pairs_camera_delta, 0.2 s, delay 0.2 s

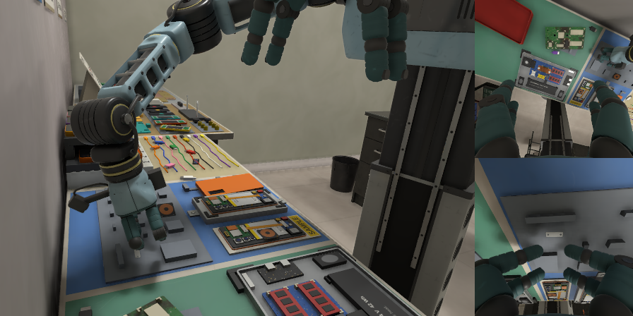R -146 143 575, 21 89 42, -36 -33 87, 25, tips 19 -20 109, 19 20 109, -19 21 109, -19 -20 109. L 73 -92 307, -7 94 32, -70 -28 66, 112, tips 19 66 131, 19 -66 131, -19 -66 131, -19 66 131. Base. Camera 356, 7 -94 -32

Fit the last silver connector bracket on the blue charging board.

R: position x=-2 y=+8 z=+3 rotation rx=-0.2 ry=-0.1 rz=+0.4 grip=-1 thumb thumb_x=+0 thumb_y=+0 thumb_z=+0 index index_x=+0 index_y=+0 index_z=+0 middle middle_x=+0 middle_y=+0 middle_z=+0 ring ring_x=+0 ring_y=+0 ring_z=+0 | L: position x=+0 y=+0 z=+0 | base forward=+0 left=+0 turn_left=+0.0
